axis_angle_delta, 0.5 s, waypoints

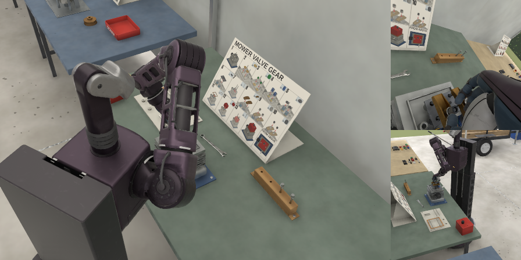R 394 28 191, 1 -1 -100, 2 -100 1, 9, tips 14 24 90, 15 55 92, 5 37 59, -8 34 52, -18 33 47. Base. Camera -376 -467 1080, 62 34 -70, 49 -87 1

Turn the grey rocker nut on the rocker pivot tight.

position: 0.3 -0.2 -0.1; rotation: 0.00 0.01 1.00 59.3; gripper: 0.9; thumb: 0.0 0.0 0.0; index: 0.0 0.0 0.0; middle: 0.0 0.0 0.3; ring: 0.0 0.0 0.4; little: 0.1 -0.1 0.2
base: 0.0 0.0 0.0
